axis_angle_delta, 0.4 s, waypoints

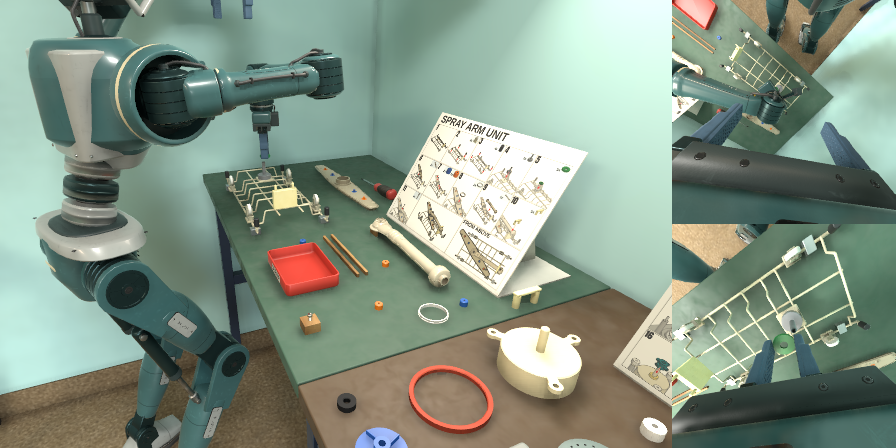R 406 -47 136, 1 0 -100, 68 73 0, 29. L 351 -26 493, 0 2 -100, -1 100 2, 110. Base. Camera -358 -994 466, 68 60 -42, 66 -75 0

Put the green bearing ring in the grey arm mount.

right position: 0.4 1.7 -1.0; rotation: 0.56 -0.67 0.48 0.5; gripper: 0.1
left position: 0.0 0.0 0.0
base: -0.1 0.0 0.0
